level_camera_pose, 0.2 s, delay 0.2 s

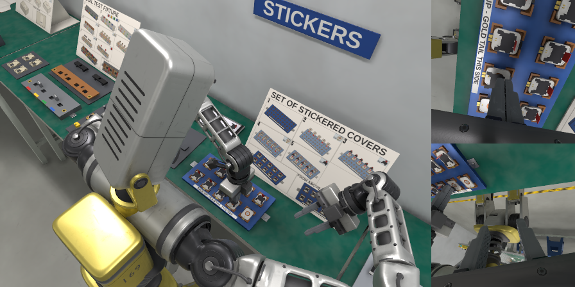R 233 739 354, -67 74 -5, 49 39 -78, 39. L 64 854 498, 1 100 0, 66 -1 75, 0. Base. Camera 899, 0 76 65, 100 0 0
R558685338433574495549539422039 L516713374501600500566499575000 B500500500

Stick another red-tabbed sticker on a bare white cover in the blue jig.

L516715375501600500566499575000
